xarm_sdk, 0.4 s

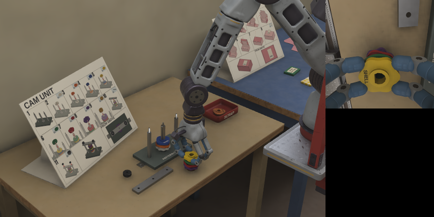R 555 376 821, 0 0 -100, 100 -1 0, 31, tips 18 -25 130, 18 22 129, -18 23 130, -18 -24 130. Base. Camera -291 1374 1746, 61 -62 -49, -71 -70 1
arm.set_servo_cartesian([555.4, 376.2, 821.2, -179.9, 0.1, 89.2])
arm.set_gripper_position(209)
arm.move_thumb(18.0, -25.1, 129.9)
arm.move_index(18.4, 21.9, 129.5)
arm.move_middle(-18.4, 22.6, 129.5)
arm.move_ring(-18.4, -24.2, 130.4)
base.move(0.0, 0.0, 0.0)

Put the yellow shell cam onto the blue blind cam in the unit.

arm.set_servo_cartesian([574.4, 376.2, 858.0, -179.9, 0.1, 89.2])
arm.set_gripper_position(107)
arm.move_thumb(18.1, -21.8, 128.3)
arm.move_index(18.4, 15.7, 127.1)
arm.move_middle(-18.4, 16.1, 127.2)
arm.move_ring(-18.4, -16.1, 127.5)
